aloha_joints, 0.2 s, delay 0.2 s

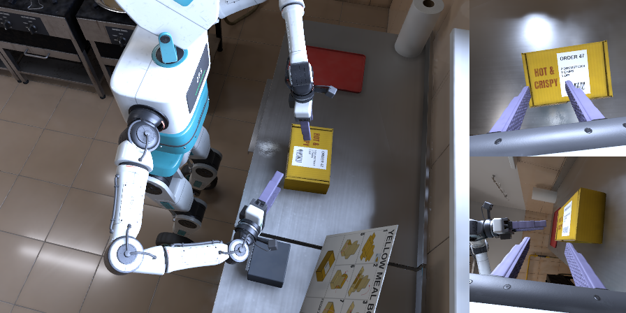R joints 54 79 -81 105 -1 47 -27, 432 -183 1012, 26 96 -12, 0 -13 -99, 70. L joints 116 17 -113 97 -78 71 -100, 489 47 1007, 21 1 -98, 9 -100 1, 70. Torso joints 387. Base. Camera 474 -759 2185, -14 47 -87, 97 25 -2
[2.027, 0.291, -1.976, 1.685, -1.361, 1.233, -1.744, 0.55, 0.947, 1.385, -1.417, 1.837, -0.022, 0.827, -0.477, 0.55, 0.387, 0.000, 0.000, 0.000]

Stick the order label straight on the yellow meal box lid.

[2.092, 0.507, -2.000, 1.776, -1.349, 1.276, -1.878, 0.70, 0.947, 1.385, -1.417, 1.836, -0.022, 0.828, -0.477, 0.55, 0.386, 0.000, 0.000, 0.000]
